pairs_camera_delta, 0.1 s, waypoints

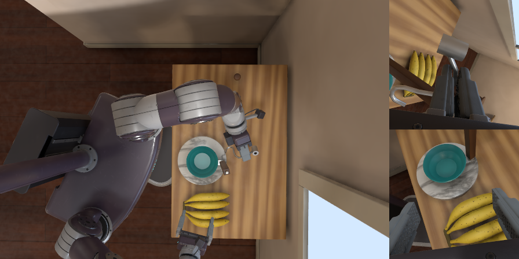R 10 322 1142, 18 -67 72, 97 25 -1, 94. L 172 88 1069, 31 75 59, 20 56 -80, 9. Base. Camera 2172, -3 1 -100

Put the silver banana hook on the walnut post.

R: position x=+0 y=+1 z=+0 rotation rx=+0.0 ry=+0.1 rz=+0.0 | L: position x=-51 y=+22 z=-61 rotation rx=-23.9 ry=-3.9 rz=+15.3 grip=-9 | base forward=+0 left=+0 turn_left=+0.0
